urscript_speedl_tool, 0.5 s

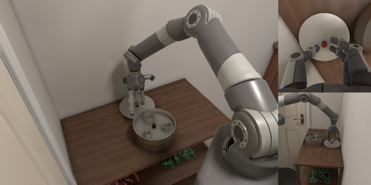R -48 806 900, 0 100 -1, 5 -1 -100, 30, tips 0 -28 176, 30 25 178, 0 26 178, -30 124 157. Base. Camera 870, -3 64 76, 100 4 0

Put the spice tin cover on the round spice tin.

speedl(in_tool([0.000, 0.000, 0.055, 0.00, 0.00, 0.00]), a=5)
rq_move(212)
set_thumb([0.000, 0.006, 0.000])
set_index([0.000, -0.007, 0.001])
set_middle([0.000, -0.009, -0.001])
set_ring([0.000, 0.000, 0.000])
set_base([0.000, 0.000, 0.000])
